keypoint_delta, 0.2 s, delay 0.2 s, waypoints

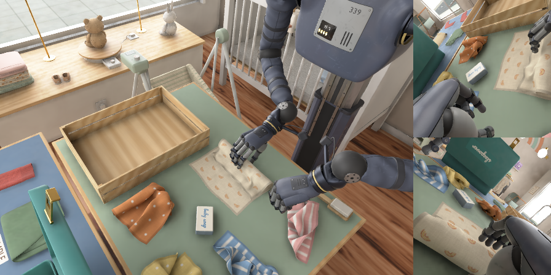R 159 771 619, -33 91 -25, -73 -41 -54, 55, tips 15 12 124, 21 82 125, 4 82 125, -12 83 122, -27 84 109. L 233 697 419, 0 100 0, 100 0 -5, 13, tips 15 -27 124, 15 -67 125, 6 -43 74, -10 -40 66, -21 -39 59. Base. Camera 1604, 2 72 69, 100 -3 0

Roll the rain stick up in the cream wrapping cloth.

R499502499496498497504502502t500504500i500496500m500496500r500497500l500497500 L498500499499500502508500502t501501500i500501500m500500500r500500500l500500500 B499500501
